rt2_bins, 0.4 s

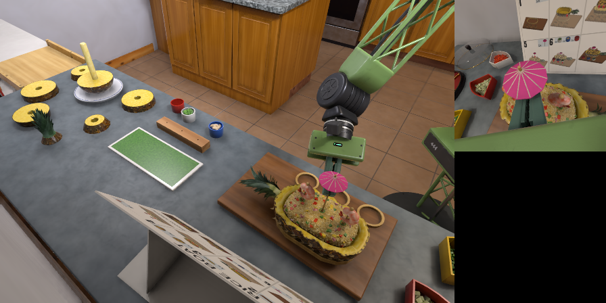R 769 334 165, 28 82 -49, 95 -32 0, 2. Base. Camera 996 692 650, -3 -73 -69, -100 5 -1

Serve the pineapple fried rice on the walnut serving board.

0 128 128 126 128 128 128 255 128 128 128
